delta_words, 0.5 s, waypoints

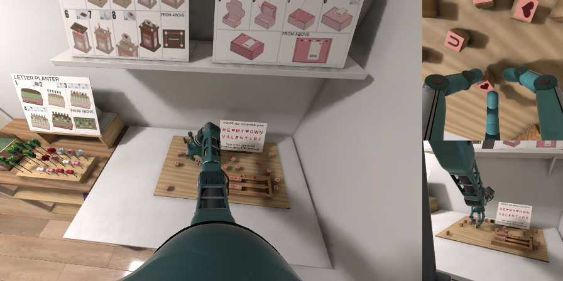R -69 743 490, 0 100 0, 100 0 -5, 34, tips 0 -25 152, 22 13 152, -22 13 152. Base. Camera 785, 0 76 64, 100 0 0

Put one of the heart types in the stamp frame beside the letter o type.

R right 0 close 10t500508500i500500500m507496500 B500500500
